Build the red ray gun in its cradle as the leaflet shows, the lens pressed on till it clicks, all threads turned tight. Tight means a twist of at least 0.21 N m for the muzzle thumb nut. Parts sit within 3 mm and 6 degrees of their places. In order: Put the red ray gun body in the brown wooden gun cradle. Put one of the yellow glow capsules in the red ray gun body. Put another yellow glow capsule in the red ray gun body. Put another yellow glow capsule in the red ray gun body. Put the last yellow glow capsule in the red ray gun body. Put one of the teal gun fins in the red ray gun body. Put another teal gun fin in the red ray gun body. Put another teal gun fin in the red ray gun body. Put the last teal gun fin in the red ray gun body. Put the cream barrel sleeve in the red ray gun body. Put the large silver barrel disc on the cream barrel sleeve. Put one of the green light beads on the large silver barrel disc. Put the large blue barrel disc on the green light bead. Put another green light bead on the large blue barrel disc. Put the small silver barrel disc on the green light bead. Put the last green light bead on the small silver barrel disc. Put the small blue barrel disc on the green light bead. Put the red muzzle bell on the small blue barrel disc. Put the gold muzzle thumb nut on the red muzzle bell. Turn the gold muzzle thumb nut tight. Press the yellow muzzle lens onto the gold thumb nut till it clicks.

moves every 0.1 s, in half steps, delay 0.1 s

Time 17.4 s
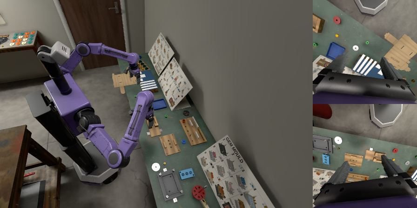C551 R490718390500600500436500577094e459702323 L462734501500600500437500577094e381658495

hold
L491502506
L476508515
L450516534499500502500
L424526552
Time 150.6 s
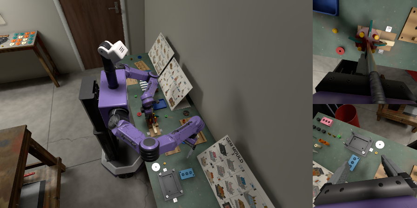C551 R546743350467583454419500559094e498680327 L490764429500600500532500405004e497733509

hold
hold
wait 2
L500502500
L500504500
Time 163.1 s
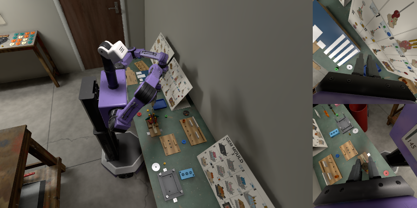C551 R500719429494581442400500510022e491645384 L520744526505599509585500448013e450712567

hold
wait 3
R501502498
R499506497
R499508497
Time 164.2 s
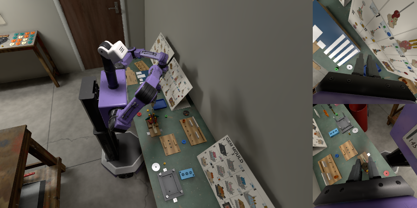C551 R500721429494581441400500510022e492646384 L520744526505599509585500448013e450712567

R500504500
hold
hold
hold
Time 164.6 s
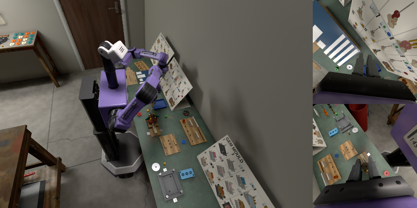C551 R500722429494581442400500510022e492646384 L520744526505599509585500448013e450712567

R500512500
R498528499
R498554499e529524510
R500574500e540534515
R502590501e547542520
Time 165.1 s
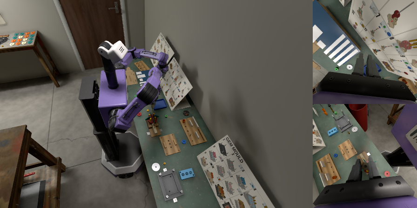C551 R500727429494581441400500510022e494648385 L520744526505599509585500448013e450712567

R500594500e545544523
R500596500e541548525
R500594500e538550526
R500590500e534550525
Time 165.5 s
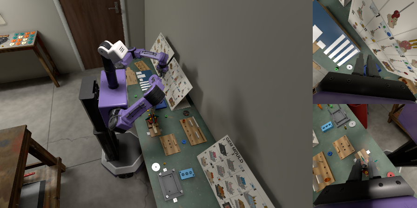C551 R500744429494580441400500510022e503656390 L520744526505599509585500448013e450712567

R500582500e530546523
R500560500
R500538500
hold
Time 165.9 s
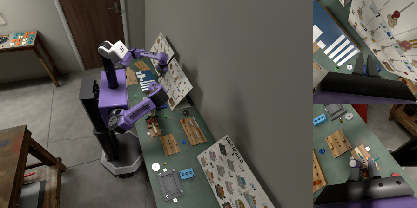C551 R500759429494581441400500510022e508665395 L520744526505599509585500448013e450712567

hold
R500500500
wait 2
R500500500500500500510
R500500500500500500507
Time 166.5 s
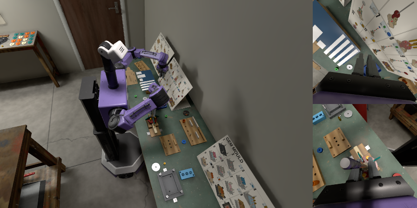C551 R500761429494581442400500510022e509666395 L520744526505599509585500448013e450712567

hold
hold
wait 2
R498490506
R500480514
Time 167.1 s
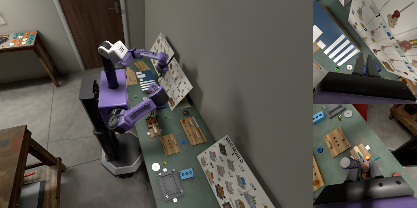C551 R500761429494581442400500510029e509665395 L520744526505599509585500448013e450712567

R502464526
R506456538
R519462561500496500500e485500536
R537474581500492500500e489518553
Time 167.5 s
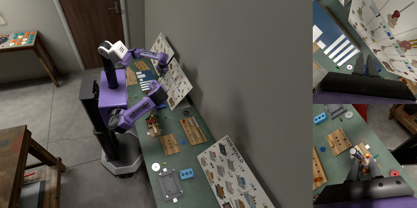C551 R500756433494581442400500510029e506663397 L520744526505599509585500448013e450712567

R554480577500490500500e493526553
R566474556500490500500e495518535
R574462516500488500500e502502501
R574458475500488500500e510490468
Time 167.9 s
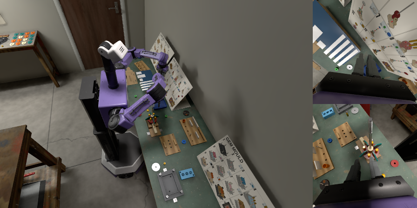C551 R509751447497581441400500505029e505666405 L520745527505599509585500448013e450712567

R561476438501488498500e519486440
R542502413501490498500e525490423
R525528399500488500500e528498413
R518540391500488500500e528506408
